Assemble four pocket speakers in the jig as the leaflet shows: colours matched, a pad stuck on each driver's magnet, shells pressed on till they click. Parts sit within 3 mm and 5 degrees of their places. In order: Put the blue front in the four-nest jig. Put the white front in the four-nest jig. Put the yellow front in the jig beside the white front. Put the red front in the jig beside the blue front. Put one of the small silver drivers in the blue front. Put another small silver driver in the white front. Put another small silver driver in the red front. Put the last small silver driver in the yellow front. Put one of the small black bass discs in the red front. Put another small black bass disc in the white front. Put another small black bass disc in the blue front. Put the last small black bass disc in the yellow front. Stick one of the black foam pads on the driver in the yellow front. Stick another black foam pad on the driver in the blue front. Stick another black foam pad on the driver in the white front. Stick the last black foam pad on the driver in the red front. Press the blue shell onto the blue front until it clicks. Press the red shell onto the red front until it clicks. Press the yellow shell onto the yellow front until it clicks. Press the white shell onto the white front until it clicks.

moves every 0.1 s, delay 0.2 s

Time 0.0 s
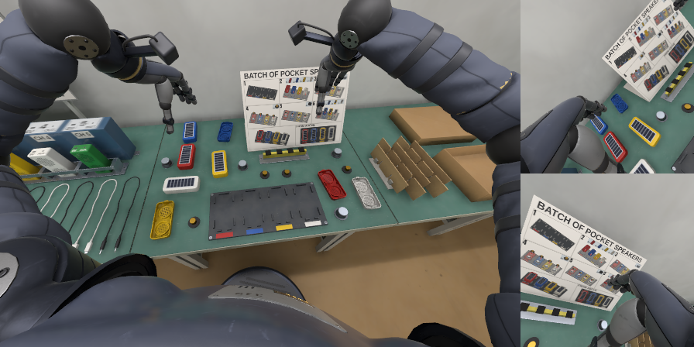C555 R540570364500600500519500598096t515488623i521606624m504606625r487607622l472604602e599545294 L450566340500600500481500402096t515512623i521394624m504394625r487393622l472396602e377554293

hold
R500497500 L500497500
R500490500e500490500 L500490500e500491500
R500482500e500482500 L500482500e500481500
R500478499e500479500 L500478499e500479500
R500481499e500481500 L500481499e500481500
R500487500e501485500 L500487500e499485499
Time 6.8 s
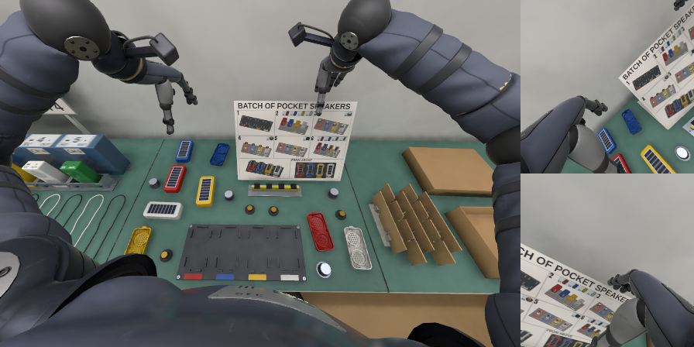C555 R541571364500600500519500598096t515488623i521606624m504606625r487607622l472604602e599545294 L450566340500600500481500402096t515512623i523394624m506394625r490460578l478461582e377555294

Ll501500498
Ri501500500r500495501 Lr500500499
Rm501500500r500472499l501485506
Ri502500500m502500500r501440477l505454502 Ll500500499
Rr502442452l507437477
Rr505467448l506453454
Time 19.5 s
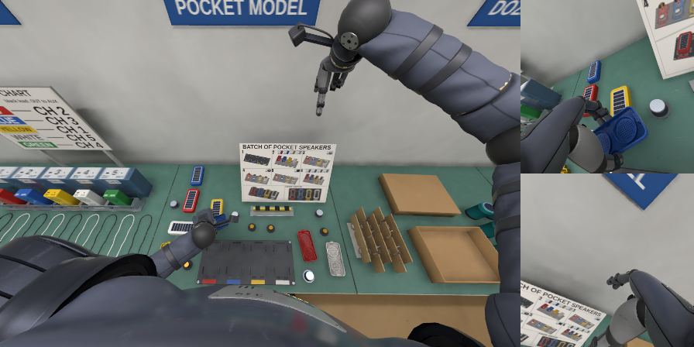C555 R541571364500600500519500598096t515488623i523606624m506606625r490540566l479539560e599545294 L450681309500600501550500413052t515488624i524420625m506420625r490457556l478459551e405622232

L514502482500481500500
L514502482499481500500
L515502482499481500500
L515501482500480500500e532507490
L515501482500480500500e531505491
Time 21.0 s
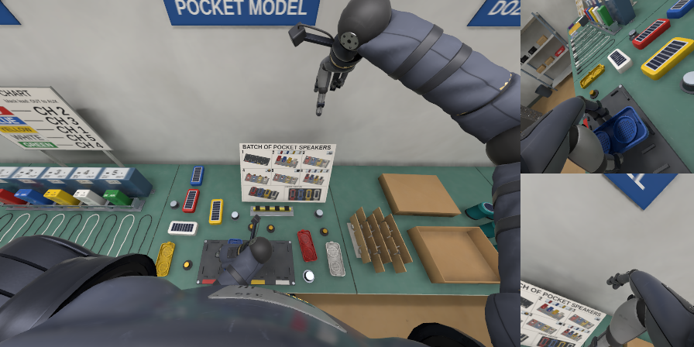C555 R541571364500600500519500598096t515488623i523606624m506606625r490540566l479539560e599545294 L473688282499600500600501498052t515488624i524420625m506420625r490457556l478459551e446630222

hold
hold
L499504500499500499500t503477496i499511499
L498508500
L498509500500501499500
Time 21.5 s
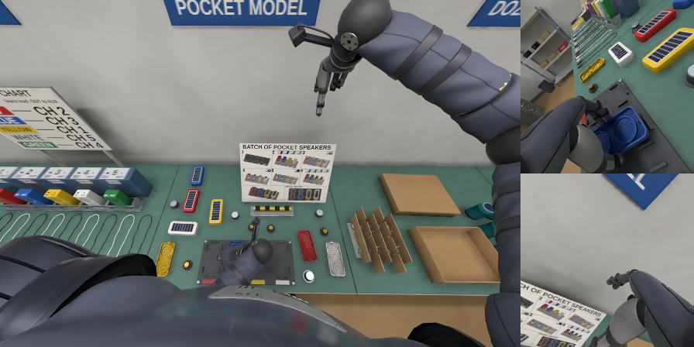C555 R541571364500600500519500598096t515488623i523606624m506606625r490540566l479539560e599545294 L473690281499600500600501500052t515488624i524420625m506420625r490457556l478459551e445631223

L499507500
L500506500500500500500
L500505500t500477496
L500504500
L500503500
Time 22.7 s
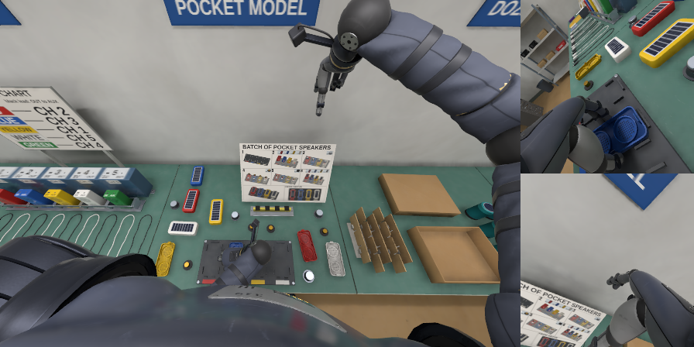C555 R541571364500600500519500598096t515488623i523606624m506606625r490540566l479539560e599545294 L473695281500600500600500499052t516488624i524420626m506421625r490457556l478459551e446631223

L500486500t500503500i500496500m500497500
L499477500500502500500t500504500i500496500m500496500
L496474500500508500500t500510500i500489500m500489500r500502504l500500503
L493476501500514500500t499510500i500488500m500488500r500501503l500501503e477499500
L490485502500517500500r500502507l501502506e472499502
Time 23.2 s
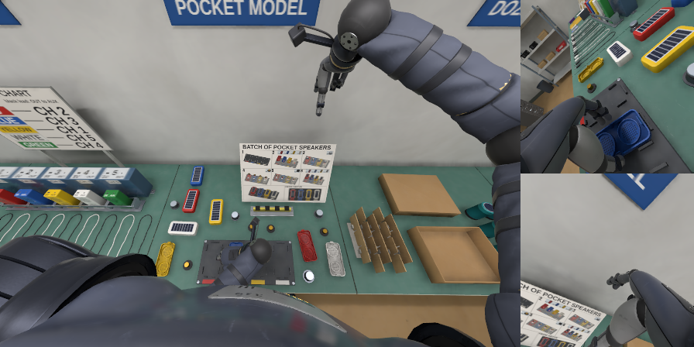C555 R541571364500600500519500598096t515488623i523606624m506606625r490540566l479539560e599545294 L472688281501600500600499497062t516493625i524415626m506416626r490457556l478459551e443630221

L489493503500518500500r500501504e471498503
L490498503500519500500r500500504l500500503
L491498502500519500500r500500502l500500502
L491498501500519500500r500500502l500500502
L490498501500519500500e477492493
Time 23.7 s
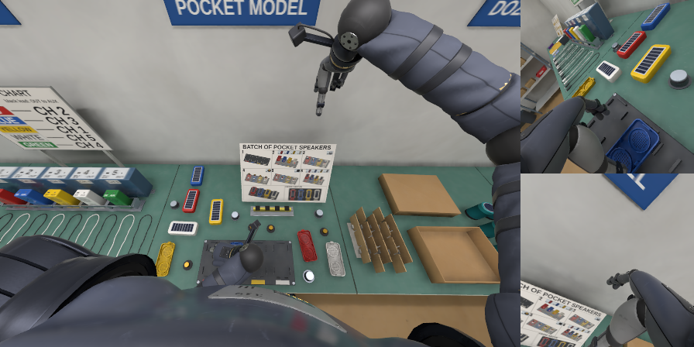C555 R541571364500600500519500598096t515488623i523606624m506606625r490540566l479539560e599545294 L467682283500600500593500464082t515502625i524405626m506405625r490459563l478460557e428629222

L490498502500519500500r500501501e477491492
L490498502500518500500r500501501
L490498502500519500500
L490498501500519500500r500500501
L490498501501518500500
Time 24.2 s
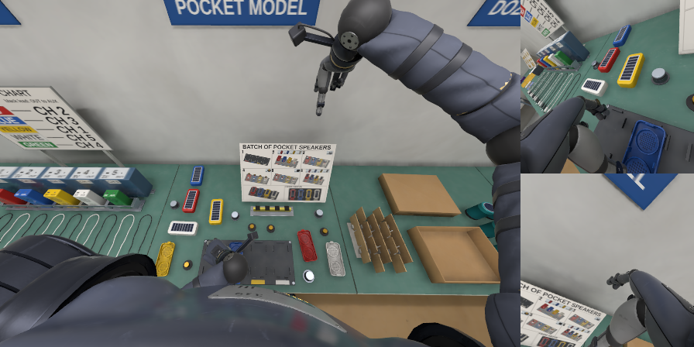C555 R541571364500600500519500598096t515488623i523606624m506606625r490540566l479539560e599545294 L463681284500600499578500437082t515502625i524405626m506405625r490460565l478461559e417625221

L489498501500518500500
L489498501500519500500
L490497501500519499500e466480515
L490498501500519499500
L490497502500519500500
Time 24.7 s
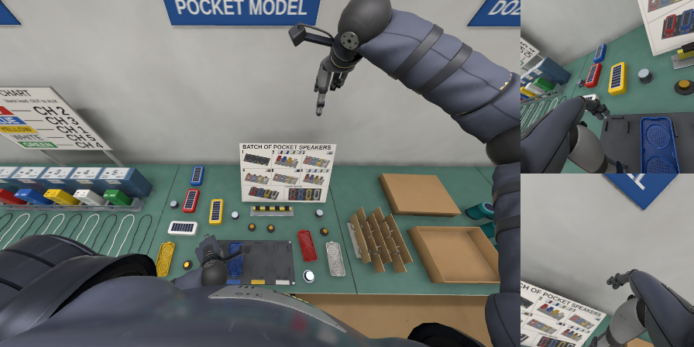C555 R541571364500600500519500598096t515488623i523606624m506606625r490540566l479539560e599545294 L456680284499600500548500412082t515502625i524404626m506405625r490460566l478461559e396615227

L490498500500518500500
L490498500500518500500
L490498499500519500500
L489497499500519499500
L489497500500519499500
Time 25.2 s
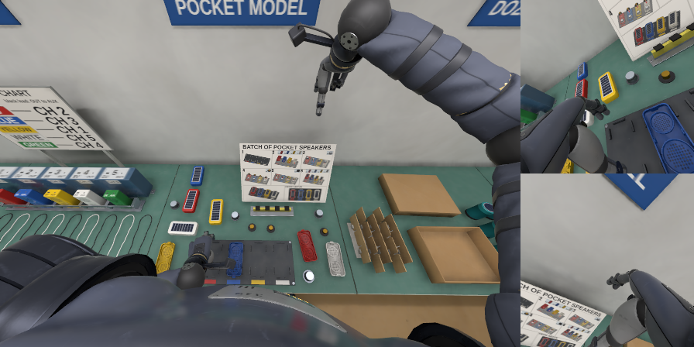C555 R541571364500600500519500598096t515488623i523606624m506606625r490540566l479539560e599545294 L451679284499600500514500401082t515502625i524404626m506405625r490460566l478461559e381603235

L490497500500518500500
L490498499500518500500
L490498498500519500500
L489497497500519500500
L489497497500519500500
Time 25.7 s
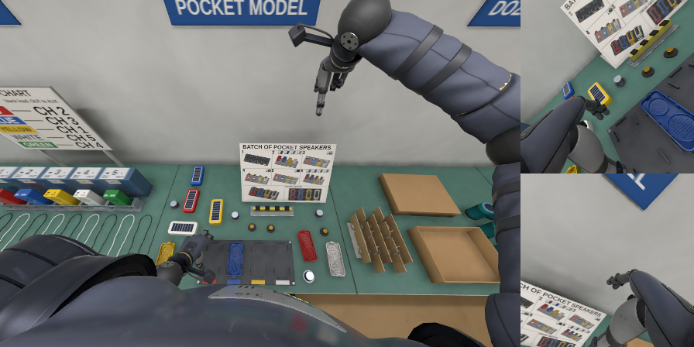C555 R541571364500600500519500598096t515488623i523606624m506606625r490540566l479539560e599545294 L445677284499600500479500402082t515502625i524404626m506405625r490460566l478461559e371588244

L489498497500519500500
L489498497500518500500
L489497496499518499500
L489497495499519499500
L488497493500519500500
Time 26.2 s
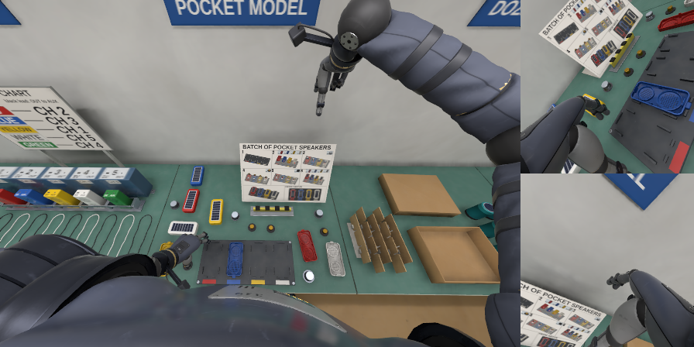C555 R541571364500600500519500598096t515488623i523606624m506606625r490540566l479539560e599545294 L440676282499600500449500414082t515502625i524404626m506405625r490460566l478461559e366577250

L488497490500519500500
L487496483500518500500
L487496478500517500500
L490496478500514500500
L492497482500510500500
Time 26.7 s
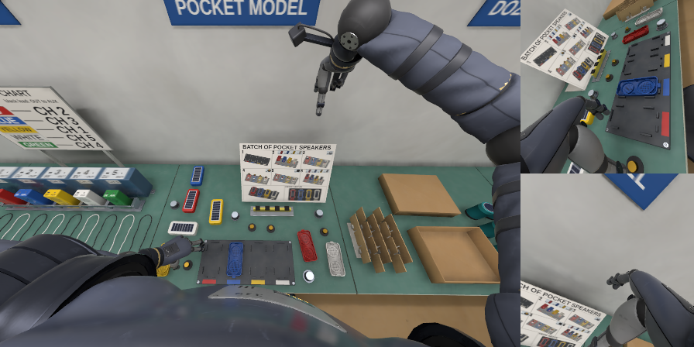C555 R541571364500600500519500598096t515488623i523606624m506606625r490540566l479539560e599545294 L433674276499600500420500440082t515502625i524404626m506405625r490460566l478461559e364562258

L495498490500505500500
hold
L500500499
hold
hold
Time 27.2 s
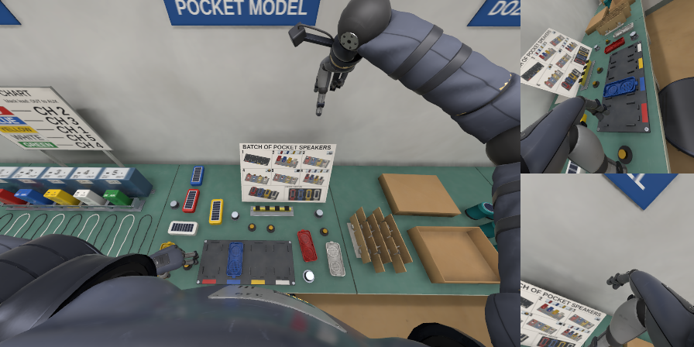C555 R541571364500600500519500598096t515488623i523606624m506606625r490540566l479539560e599545294 L430673270499600500413500450082t515502625i524404626m506405625r490460566l478461559e364559260

hold
R500500500
R497501500500500502500
R492504500500500506500
R486506500500500509500
R481508500499501513500
R475510499499501518500e499512501
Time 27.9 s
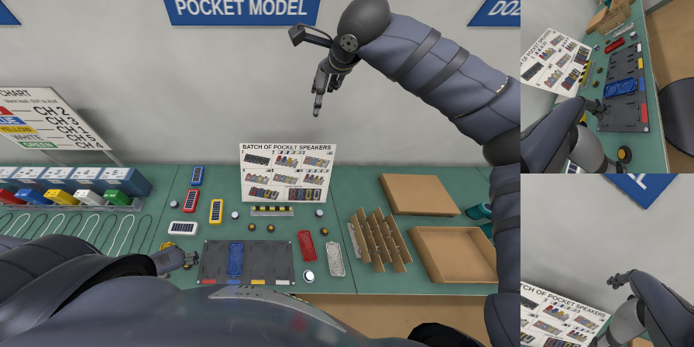C555 R538572364494600500519501598096t515488623i523606624m506606625r490540566l479539560e599546294 L430673270499600500413500450082t515502625i524404626m506405625r490460566l478461559e364559260

R469510498498502522500e500515500
R465509496497503526500e501519499
R461507495495504530500e501523498
R460504493493505534500e498527499
R459498492490506538500e499529497
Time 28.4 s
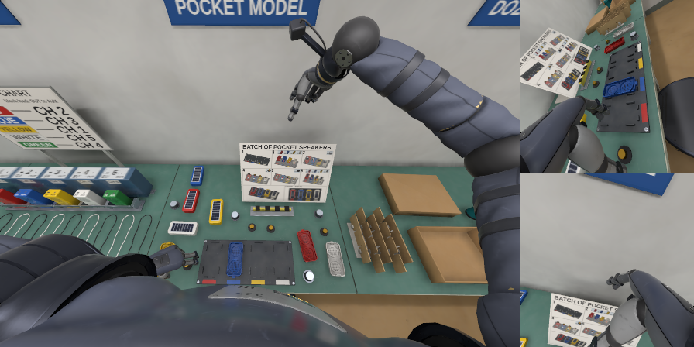C555 R520577363457590497520513597096t515488623i523606624m506606625r490540566l479539560e599554295 L430673270499600500413500450082t515502625i524404626m506405625r490460566l478461559e364559260

R460493491487508541500e499532495
R464486492484509544500e498534493
R470481493481510547500e498536491
R478475495477511550500e497537489
R489472499474511552500e497539486
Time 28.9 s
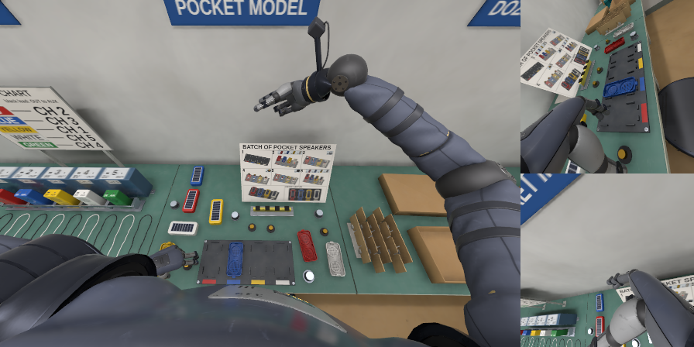C555 R497571359406534492510548587096t515488623i523606624m506606625r490540566l479539560e598570293 L430673269499600500413500450082t515502625i524404626m506405625r490460566l478461559e364559260

R502470503471511554500e496540483
R513472506468510556500e494540481
R520476507467508557500e492539479
R528482507467506558500e489539478
R538491509466504560500e488538475
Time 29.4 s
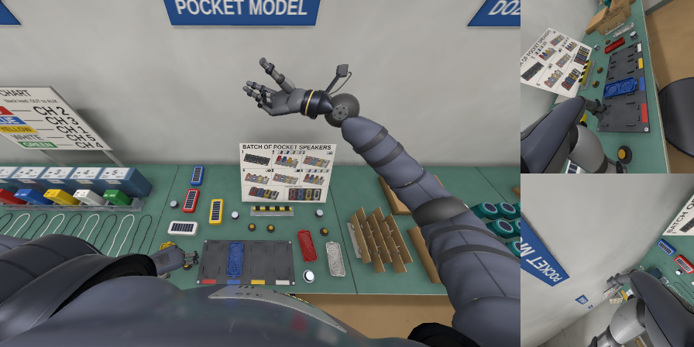C555 R498551361428435524451573549096t515488623i523606624m506606625r490540566l479539560e595594283 L430673269499600500413500450082t515502625i524404626m506405625r490460566l478461559e364559260

R547502511466503562500e487537473
R555515512467504563500e485536471
R561529510469504563500e484535468
R563541505472505564500e483533465
R563553499475507564500e482530464
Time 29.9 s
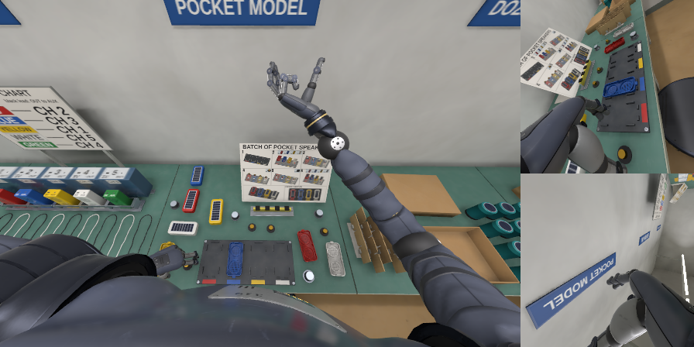C555 R529555369518436574403503526096t515488623i523606624m506606625r490540566l479539560e589613268 L430673270499600500413500450082t515502625i524404626m506405625r490460566l478461559e364559260

R560563492477510564500e482527463 L500500500
R557572484480513562500e483523463
R551577476483516560500e483520462
R545580467486520557500e483517462
R538579459488523553500e483514463
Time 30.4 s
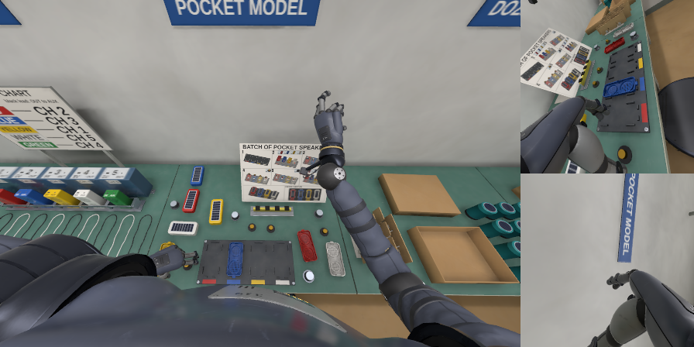C555 R560589365561514578449431552096t515488623i523606624m506606625r490540566l479539560e583624252 L430673270499600500413500450082t515502625i524404626m506405625r490460566l478461559e364559260

R530576452489526548500e484512464
R524572447490528544500e484509465
R518567443491529539500e485507466
R513560441491530534500e486504468
R509552440491530529500e487503471
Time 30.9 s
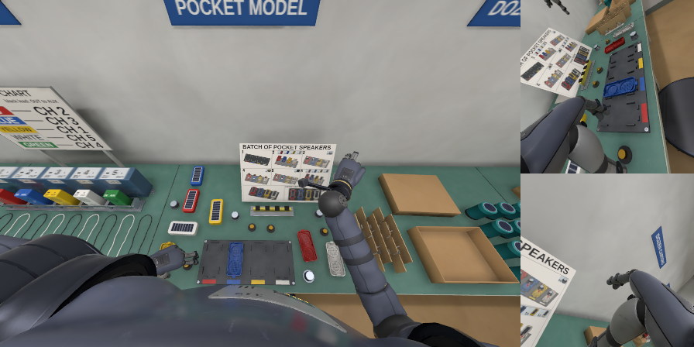C555 R577636336539583540552444565096t515488623i523606624m506606625r490540566l479539560e574632228 L430673270499600500413500450082t515502625i524404626m506405625r490460566l478461559e364559260

R505545441492530524500e488501473
R501538443492528520500e489500475
R499531447492526516500e490499478
R498525451492523512500e491499481
R498519457493520510500e493498484
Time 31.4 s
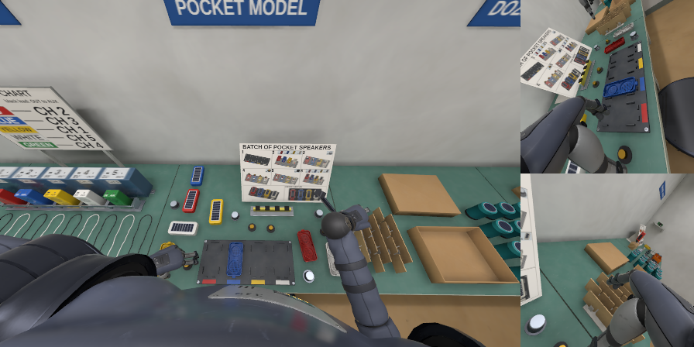C555 R579660304512598514594484529096t515488623i523606624m506606625r490540566l479539560e568632212 L430673270499600500413500450082t515502625i524404626m506405625r490460566l478461559e364559260

R497515464494517508500e494498487
R497511470495514505500e495498490
R498507477495511503500e496499492
R499504485497508503500e498499496
R499503492498504502500
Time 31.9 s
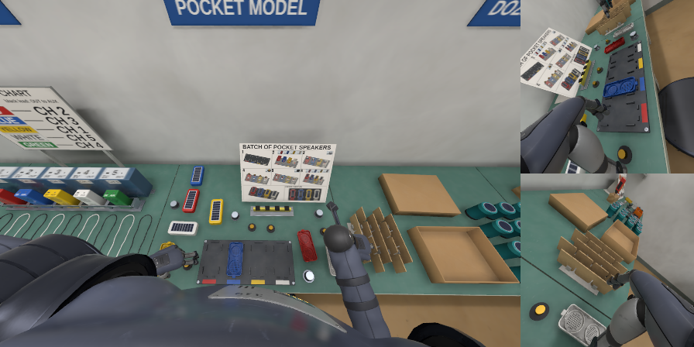C555 R577667284502600502600498500096t515488623i523606624m506606625r490540566l479539560e565631205 L430673270499600500413500450082t515502625i524404626m506405625r490460566l478461559e364559260

hold
hold
hold
hold
R500508500t500505501i500492501m500495500
R500518500t500511501m500489500
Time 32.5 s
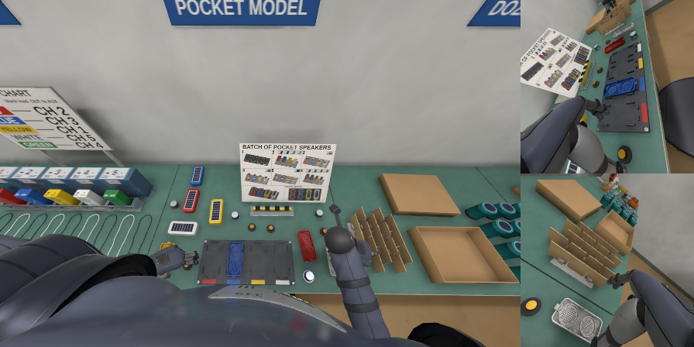C555 R577668282500600500600500496096t515488623i523606624m506606625r490540566l479539560e565631204 L430673270499600500413500450082t515502625i524404626m506405625r490460566l478461559e364559260

R500526499t500508501i501493501m500495500
R500529499t500505500i501497500m500495500
R500531500t500503501i500497500
R500530500t500509501i500495500m500495500r500500498l500500498e502500501
R500526500t500501500i499500500m500498500r501500500l500499500e509500503
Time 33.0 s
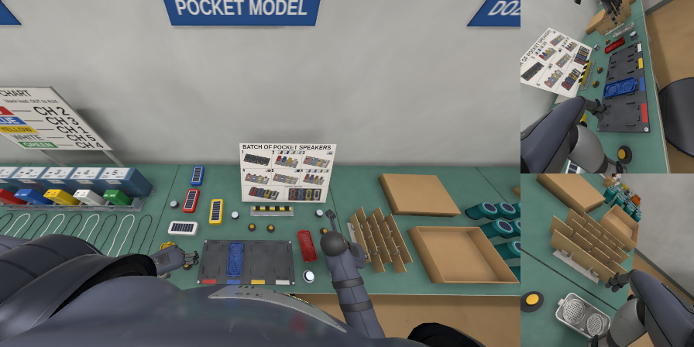C555 R577680282500600500600500496084t515498624i524596626m506598625r490540566l479539560e564631203 L430673270499600500413500450082t515502625i524404626m506405625r490460566l478461559e364559260

R500520500t500498499i500501500r500500501e513500505
R500511500r500500501l500500501e510500504
hold
Rt500499500
hold
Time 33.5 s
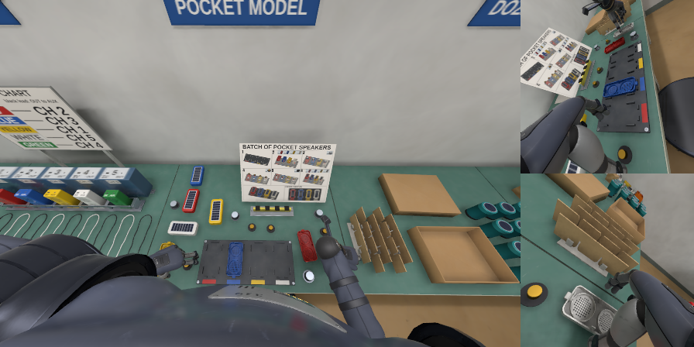C555 R577691282500600500600500496081t515499624i524595626m506595625r490540566l478539560e567630204 L430673270499600500413500450082t515502625i524404626m506405625r490460566l478461559e364559260

R500501500t500506500i500496500m500496500
R500508500m500495500
R499515499t500506500i500496500
R499516499t500506500i500496500m500495500
R500513500t500506500i500496500m501495500
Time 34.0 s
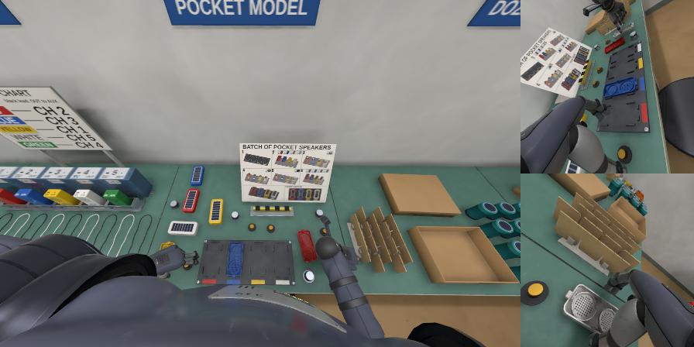C555 R576694282500600500600500496072t515504624i524591625m506590625r490540566l478539560e567631205 L430673270499600500413500450082t515502625i524404626m506405625r490460566l478461559e364559260

R500507500t500505500i500496500m501495500
Rt500505500i500495500m500495500
Rt500505500i500495500m500495500
Ri500495500m500495500
Rt500499500i500495500m500499500
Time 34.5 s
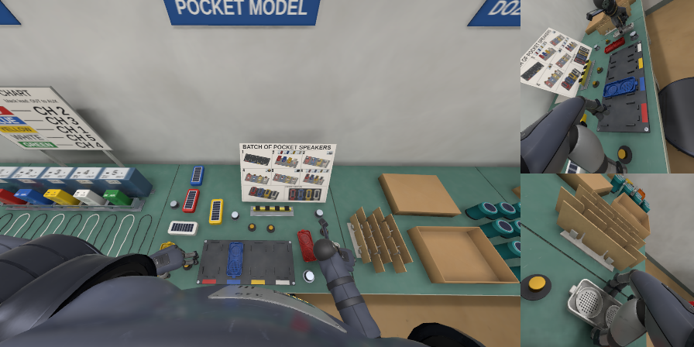C555 R576697282500600500600500496057t515511624i524584625m506583625r490540566l478539560e566631205 L430673270499600500413500450082t515502625i524404626m506405625r490460566l478461559e364559260

Ri500495500
Rt500508500i500498500m500496499r500500499l501500499
Rt501518498i500495499m500492498r500500497l501500497
Rt502525496i499492499m500490498
Ri499491499r500500497l501500497
Rt501523496i499489499m499488498r500500497l501500497
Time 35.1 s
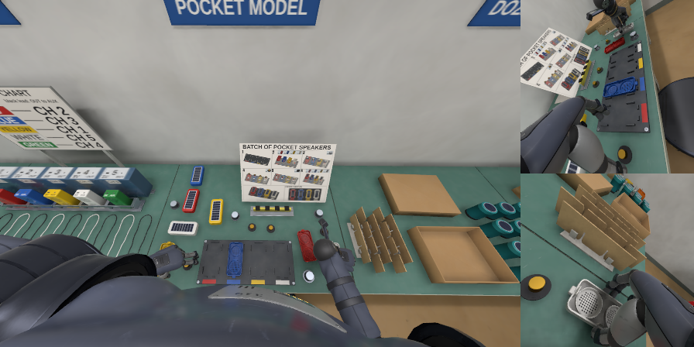C555 R576697282500600500600500496054t515513624i524581625m507581625r490540564l479539558e566631205 L430673270499600500413500450082t515502625i524404626m506405625r490460566l478461559e364559260

Ri499488499
Rr500500497l500500498
Rr500500497l500500498
R500498500
R500489500r500501498l500501498 L498501501500496500500
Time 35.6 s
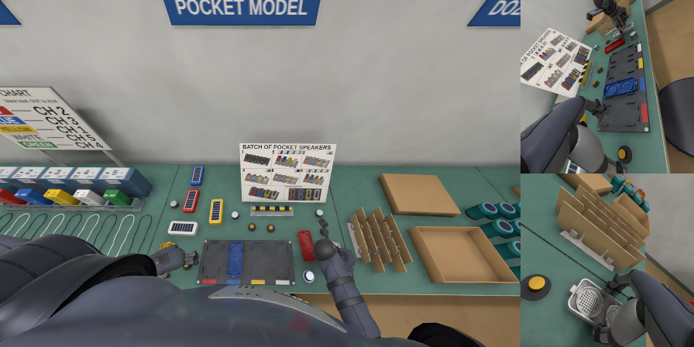C555 R576697282500600500600500496053t515514624i523581625m506581625r490540559l479539554e566631205 L430673270499600500413500450082t515502625i524404626m506405625r490460566l478461559e364559260

R500479500 L496501501500492500500
R497470500500495500500 L495502501500487500500
R493467500500490500500r499501499l500501499e513495491 L494502502500484500500
R491477499500485500500 L493502503500482500500
R490490500500482500500 L493502503500481500500
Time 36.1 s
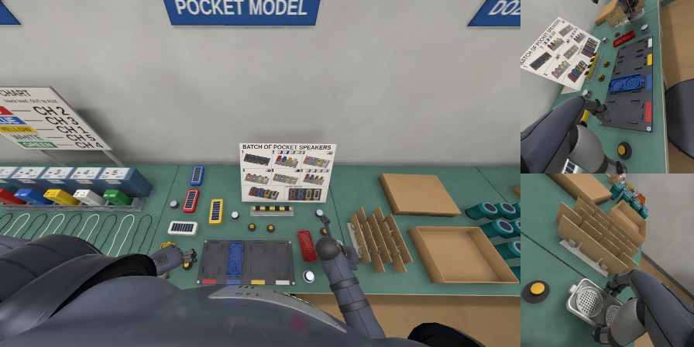C555 R575685282500600500600500504053t515514624i523581625m506581625r490541557l479540552e569630202 L428674270500600500424500435082t515502625i524404626m506405625r490460566l478461559e364560259

R488498500500481500500r500501499l500501499 L493503503500481500500
R488500500500481500500 L492503503500481500500
R488500500500481500500 L492502502500481500500
R488500500500480500500 L493502502500482500500
R488500499500480500500e520492495 L493502502500482501500
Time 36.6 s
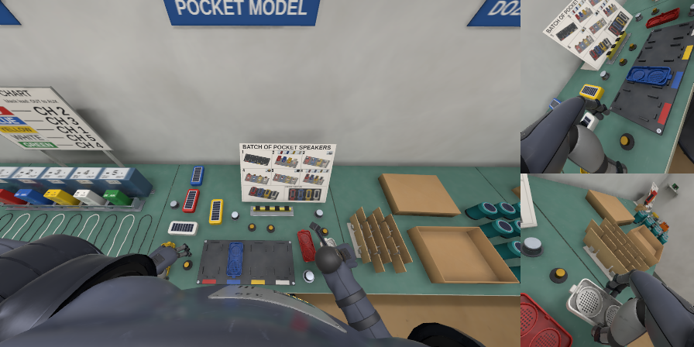C555 R569683282500600500593500538053t515514624i523581625m506581625r490542556l478542551e577626198 L424675272500600500451500413082t515502625i524404626m506405625r490460566l478461559e364563256

R489500499500481500500e521492497 L493502503500481501500
R489500500500481501500 L493502503500481500500
R488500501500481501500 L492503503501482500500
R488500500500481500500 L492503503501482501500e501509494
R489500500501481500500 L493502503500481501500
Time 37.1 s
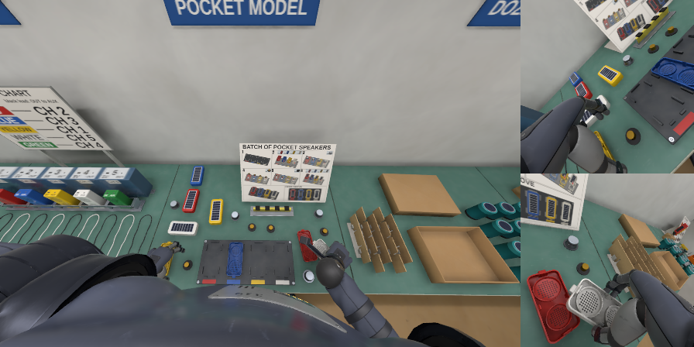C555 R562683282500600500573500568053t515514624i523581625m506581625r490542556l478542551e587622196 L420676273500600500484500401082t515502625i524404626m506405625r490460566l478461559e364567251

R489500500501481500500 L493502503500481500500
R489500500500481500500 L493503502500481500500
R488500500500481501500 L493503502500481500500
R488499500500481501500 L493502503500482500500
R489499500500481500500e519492509 L492502503500482500500
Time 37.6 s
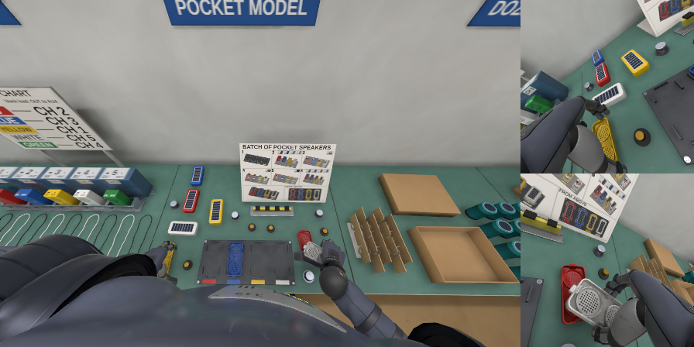C555 R556683282500600500544500590053t515514624i523581625m506581625r490542556l478542551e595618198 L416678275500600500520500402082t515502625i524404626m506405625r490460566l478461559e365572248

R489500500500481500500t500522497r500501500 L492502503500481501500
R489500500500481500500 L493502503500481501500
R488500500500481501500 L493502503500482500500
R488500500500481501500 L492503503500482500500
R488500499500481500500 L492503503500481500500
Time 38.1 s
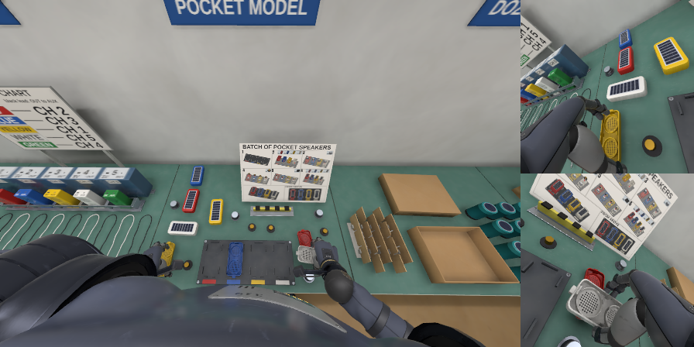C555 R550683282501600500513500599053t515513624i523581625m506581625r490543556l478542551e602615201 L412679276500600500549500413082t515502625i524404626m506405625r490460566l478461559e366576245

R489500500500481500500 L493503503500481500500
R489500500500480500500 L493502503500482501500
R489500500500481500500 L493502503500482501500
R489500500499481501500 L493502503500481500500
R488500500499481501500 L492502503500481500500e504509498
